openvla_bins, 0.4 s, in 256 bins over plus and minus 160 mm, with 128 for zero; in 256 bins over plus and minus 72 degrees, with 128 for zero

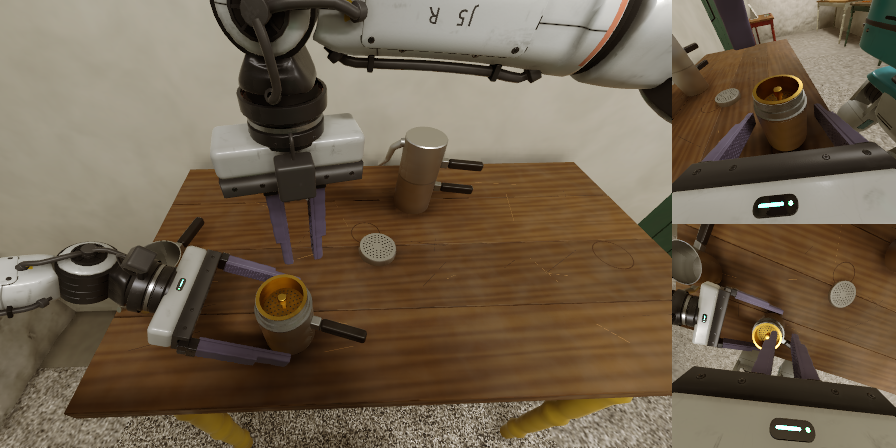R -44 32 373, -1 69 73, 97 -16 16, 26. L -75 140 440, 91 31 29, -3 73 -68, 110. Base. Camera 467, 0 -69 -73

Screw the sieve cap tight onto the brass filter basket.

179 100 177 128 130 130 51 128 128 128 128 128 128 219 128 128 128
